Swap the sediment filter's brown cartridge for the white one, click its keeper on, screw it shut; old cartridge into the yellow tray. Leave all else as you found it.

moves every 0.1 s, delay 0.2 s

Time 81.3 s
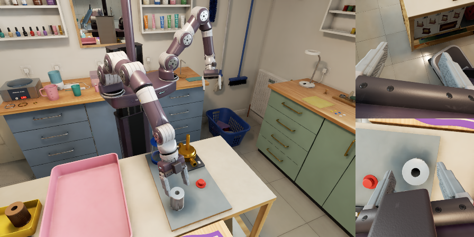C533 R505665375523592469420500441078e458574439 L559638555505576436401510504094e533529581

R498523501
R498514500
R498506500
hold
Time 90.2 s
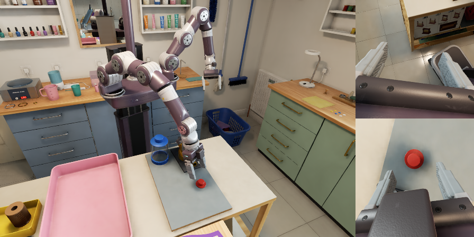C533 R528673407526594479438500422076e471574453 L559638555505576436401510504094e533529581

hold
R504507497500500500478
R509515494
R509523494
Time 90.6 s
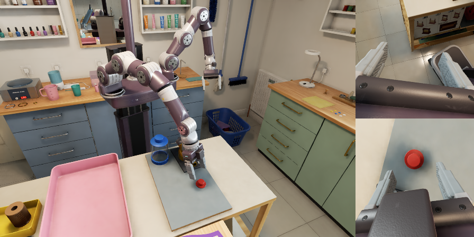C533 R529674407526594479438500422055e472575452 L559638555505576436401510504094e533529581

R505526495
R501522498
R499515500
R499507501
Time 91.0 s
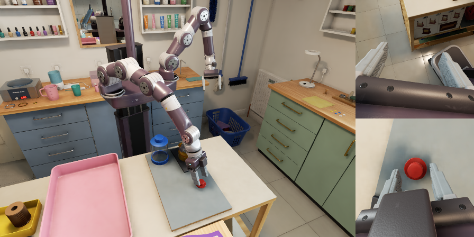C533 R532684405525595480438500422054e474587451 L559638555505577436401510504094e533529581

hold
R499499500
hold
R498499500500500500460
R498499500500500500460
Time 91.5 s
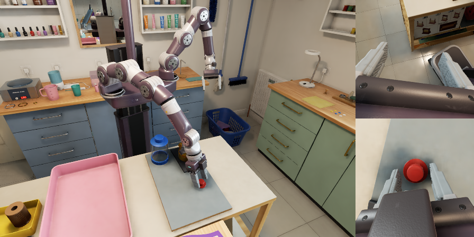C533 R532686405526594479438500422054e474589451 L559638555505576436401510504094e533529581

R499499500500500500464
R499499500
R499497500
R499487500
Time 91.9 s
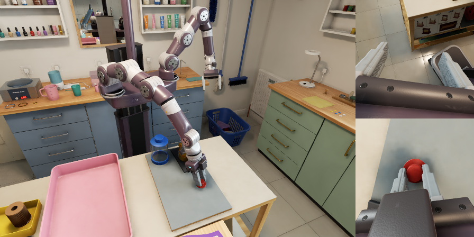C533 R532686405526594479438500422029e474589451 L559638555505576436401510504094e533529581

R499474500
R498460502
R496451505500499500500
R495447511
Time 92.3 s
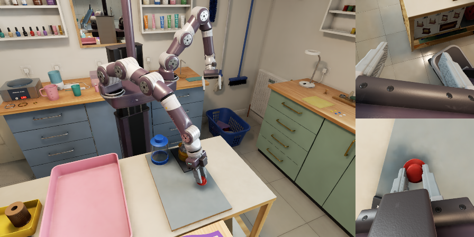C533 R532676405526594479438500422029e473580452 L559638555505576436401510504094e533529581

R492449519500498500500
R490454527501497500500
R487459535501495501500
R484467542501494501500
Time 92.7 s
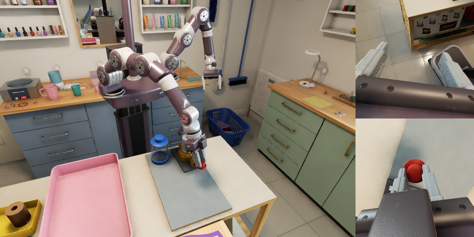C533 R530658410527594479439500421029e470565456 L559638555505576436401510504094e533529581

R482473547501494501500
R482479549501493501500
R482484550501493501500
R483491545501493500500
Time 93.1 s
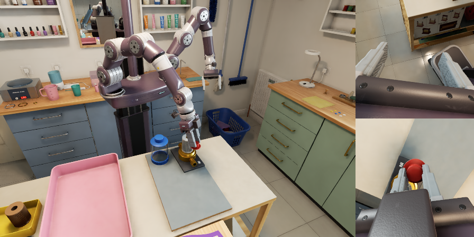C533 R523644431528594482447499415029e462544469 L559638555505576436401510504094e533529581

R485498538501493500500
R490506525
R495511513501498500500
R498508505500499500500
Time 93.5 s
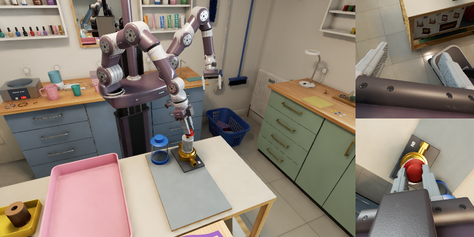C533 R517643446530594484454500411029e458538476 L559638555505576436401510504094e533529581

R499503501500499500500
hold
R498499500
R498499501
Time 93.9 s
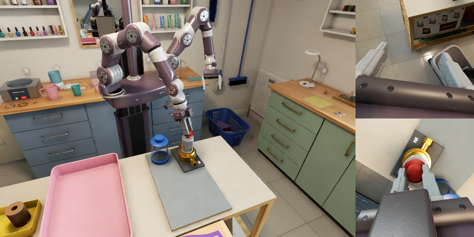C533 R517645447530594485455500410029e459539477 L559638555505576436401510504094e533529581

R498501501
R498504500
R498505500
R498505500
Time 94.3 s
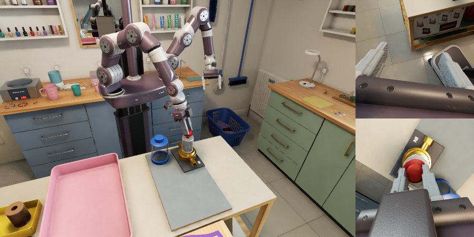C533 R517646448530594485455500410029e459539476 L559638555505576436401510504094e533529581

R498505500
R498505500
R498505500
R498505500
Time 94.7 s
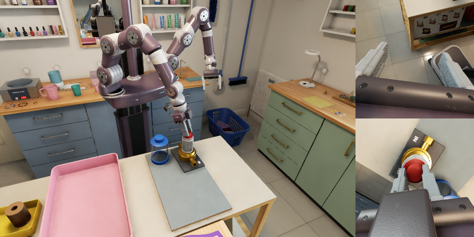C533 R517648448530594485455500410029e460540476 L559638555505576436401510504094e533529581

R498505500
R498505500
R498507500
R498509500
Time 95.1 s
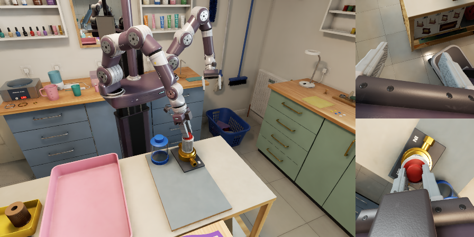C533 R517650447530594485455500410029e460541475 L559638555505576436401510504094e533529581

R498511500
R498513500
R498515500
R500500498500500500500
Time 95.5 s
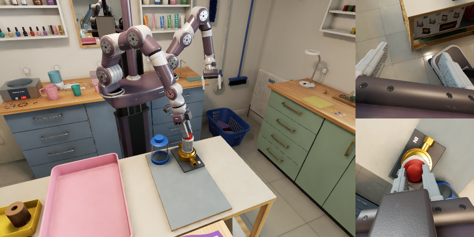C533 R517650447531594484455500411029e461542475 L559638555505576436401510504094e533529581

R499499499501500501500
hold
hold
R499499499500500500500
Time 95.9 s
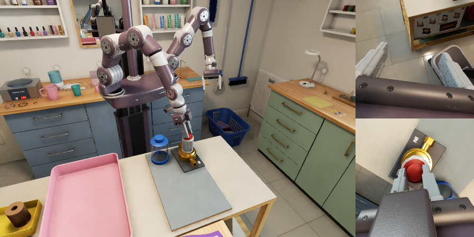C533 R517650447531594485455500411029e460541476 L559638555505576436401510504094e533529581

hold
R498499500
R498498500500500501500
R498496500
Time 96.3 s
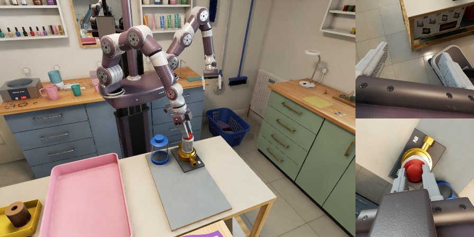C533 R517650447531594485455500411029e461542475 L559638555505576436401510504094e533529581

R498495500
hold
hold
R498499501
hold
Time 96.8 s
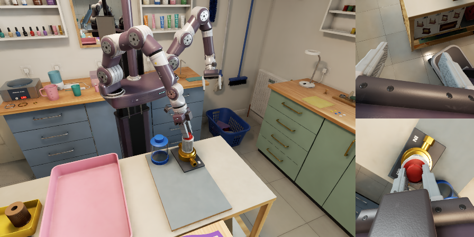C533 R517650447529594485455500411029e461541476 L559638555505576436401510504094e533529581

hold
hold
R499499500
hold
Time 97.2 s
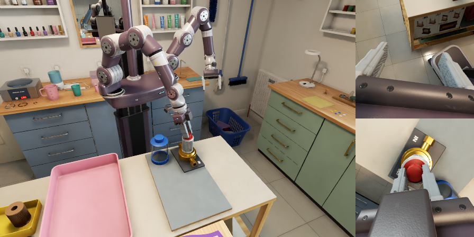C533 R517650447530594485455500411029e461541476 L559638555505576436401510504094e533529581

hold
hold
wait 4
R498497500500500500537
R497494500500499500500
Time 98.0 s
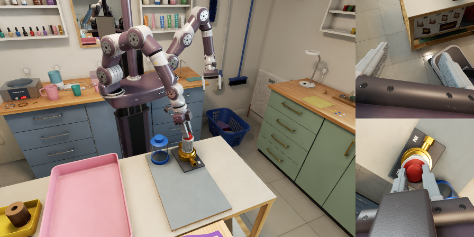C533 R517650447530594485455500411029e461542476 L559638555505576436401510504094e533529581

R495489500498492502500
R491484500497485504500
R478483500496482506500 L498499500
R464486501496482508500
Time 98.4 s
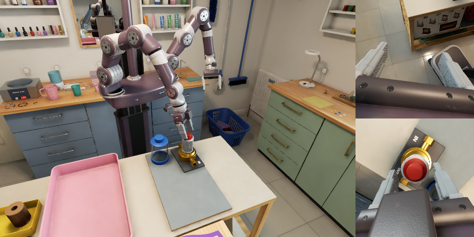C533 R516647447529595485462497407066e458539476 L559638555505576436401510504094e533529581

R452490500496482508500
R445493500497482508500
R443496500497482508500
R445498500496483507500
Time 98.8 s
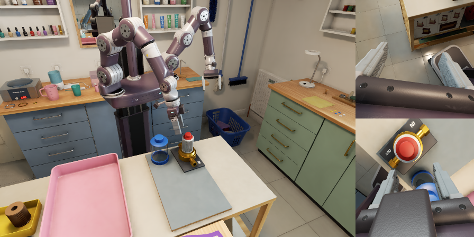C533 R501641447523596487488489401066e448531478 L559638555505576436401510504094e533529581

R455499500498491505500
R468500499500500503500
R482500499501503502500
hold
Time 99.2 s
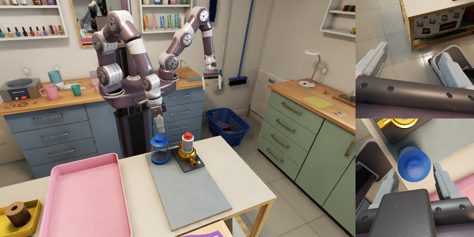C533 R481640447518597487507485401066e439527479 L559638555505576436401510504094e533529581

hold
hold
R498500500
R498501500500499501500
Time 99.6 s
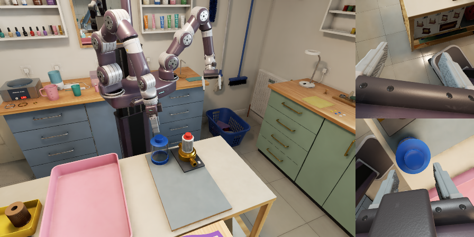C533 R478641447517598487505486401066e438527479 L559638555505576436401510504094e533529581

R501505498501493503500
R504509497502486506500
R505515496504484509500
R505520496506484510500
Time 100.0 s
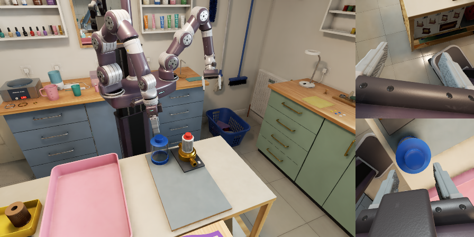C533 R479642447514598489513487402066e441529477 L559638555505576436401510504094e533529581

R503521498506484509500
R500520499505483507500
R498519500502481503500
R498516500500482501500
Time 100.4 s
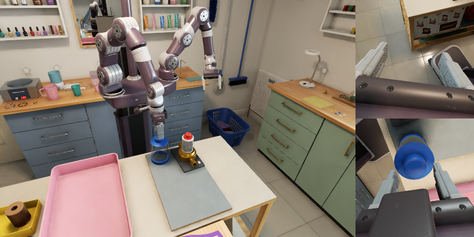C533 R481650446502600499537498407066e450536470 L559638555505576436401510504094e533529581

R498509501500488500500
R499503501
R499500500
hold
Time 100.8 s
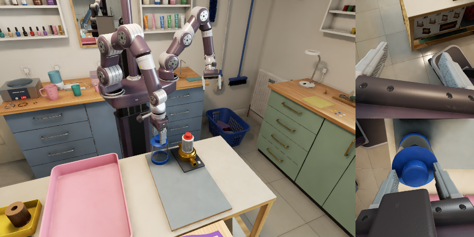C533 R481656446500600500555500417066e453539468 L559638555505576436401510504094e533529581

R499499500500500499460
R499499500500500500460
R498499500500500500460
R498500500500500500490
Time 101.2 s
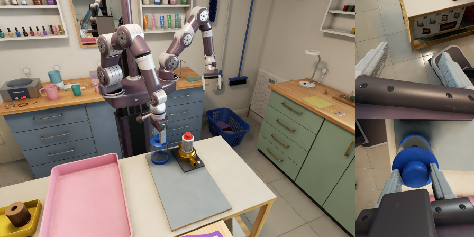C533 R481656446501600500556500417045e453539468 L559638555505576436401510504094e533529581

R498498500500499500490
R499488500500492500490
R499475500499485499500
R497462502498481498500
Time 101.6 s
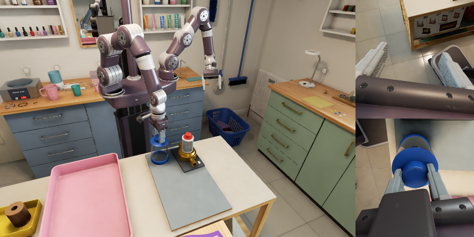C533 R481656446500600501558500418044e452539468 L559638555505576436401510504094e533529581

R495453504496481496500
R495449507493483493500
R498449508492485491500
R506452508493484492500
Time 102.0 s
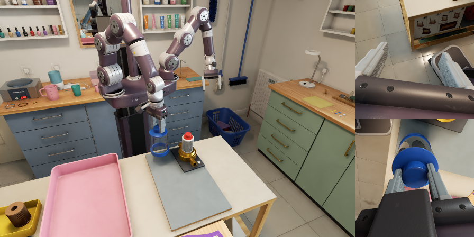C533 R480637448507600495578491439044e440526478 L559638555505576436401510504094e533529581

R515455506494482495500
R527459502495481498500
R537464499497481500500
R543471499498480500500
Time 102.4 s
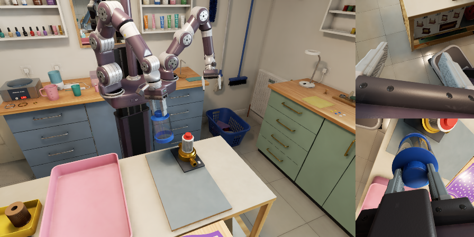C533 R484620450516598488589480458044e431520487 L559638555505576436401510504094e533529581

R545477499498480500500
R539487499497480500500
R532498499497480500500
R521511500497481501500
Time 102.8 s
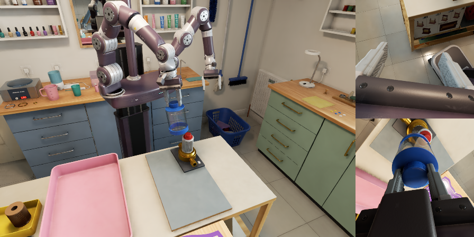C533 R504608450518598490598481490044e439521485 L559638555505576436401510504094e533529581

R512521500497481502500
R507534498499481504500
R508542496501482507500
R509547494503484510500
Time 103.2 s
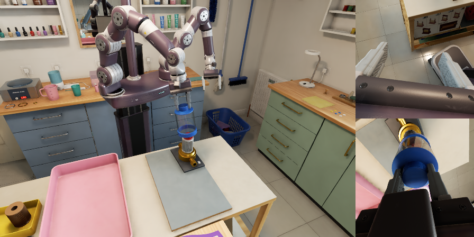C533 R511617450516598492597485518044e448526482 L559638555505576436401510504094e533529581

R511546494504486511500
R509539495503492508500
R505528497502495505500
R501514499501486502500
